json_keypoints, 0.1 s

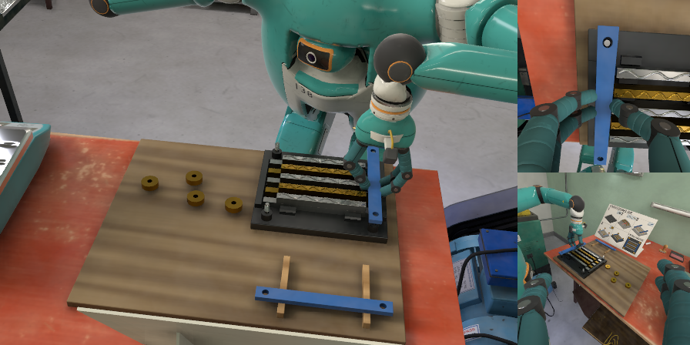R 247 -266 317, 63 71 -32, 78 -58 23, 126, tips 0 -75 146, 12 74 147, -12 74 147. L 423 173 64, -3 -1 -100, 27 -96 0, 14, tips 0 16 144, 12 -15 146, -12 -15 146. Base. Camera 1238 272 725, -73 -27 -63, -38 93 3
{"right": {"points": [172.0, -350.9, 356.1, 190.5, -223.3, 300.2, 304.2, -308.6, 334.2], "thumb": [0.0, -74.9, 145.6], "index": [11.5, 73.6, 146.7], "middle": [-11.5, 73.6, 146.7]}, "left": {"points": [426.7, 173.3, 183.5, 427.8, 156.2, 63.5, 418.8, 188.9, 63.6], "thumb": [0.0, 15.5, 144.0], "index": [11.5, -15.4, 145.6], "middle": [-11.5, -15.5, 145.7]}, "base": [0.0, 0.0, 0.000]}

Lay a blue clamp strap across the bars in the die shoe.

{"right": {"points": [171.9, -350.9, 356.1, 190.4, -223.3, 300.2, 304.1, -308.6, 334.2]}, "left": {"points": [426.8, 173.2, 178.5, 426.0, 162.8, 58.6, 420.6, 182.2, 58.6], "thumb": [0.0, -6.8, 132.7], "index": [11.5, 3.6, 137.6], "middle": [-11.5, 3.3, 136.9]}, "base": [-0.1, 0.0, 0.000]}
